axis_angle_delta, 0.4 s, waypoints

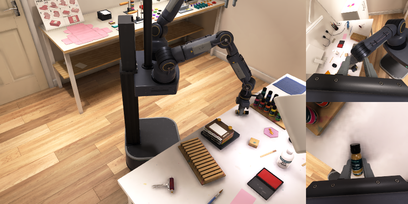R 549 -308 765, 0 0 -100, -19 -98 0, 27. L 420 -105 1388, -27 -67 -69, -66 65 -38, 36. Base. Camera -129 -1423 1826, 7 76 -64, 100 -9 0

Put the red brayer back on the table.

right position: 0.0 0.0 0.0; rotation: -0.51 -0.86 -0.07 0.1; gripper: 4.2
left position: 0.0 0.0 0.0
base: 0.0 0.0 0.0
